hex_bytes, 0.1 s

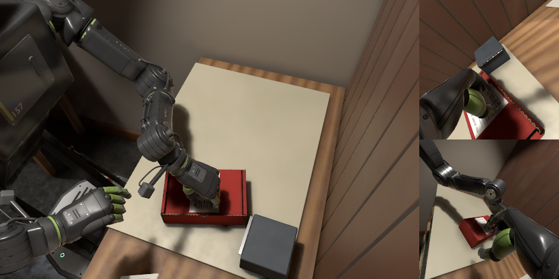R -234 693 317, 26 90 35, 75 -42 51, 40, tips 15 9 124, 15 84 126, 7 44 74, -10 40 66, -21 39 60. L -43 802 376, 0 100 0, -94 0 34, 22, tips 14 -21 125, 15 -72 126, 7 -43 74, -10 -40 66, -22 -39 60. Base. Camera 895, -3 81 58, 100 3 0

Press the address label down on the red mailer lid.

800800800800800800950800800800800800800800800800800800800800800800802801819800800800C71800800800800800800800800800800800800800800800800800800
